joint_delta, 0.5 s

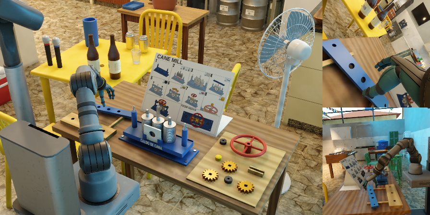R joints -50 42 -11 75 -28 38 47, 526 341 66, 2 -14 -99, 98 20 -1, 64, tips 12 1 105, 18 78 106, 3 78 105. Torso joints 474. Base. Camera -652 -720 985, 72 46 -52, 53 -85 0

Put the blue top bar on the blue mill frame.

R495517492512493473519501t500499500i500500500m500500500 B500500500
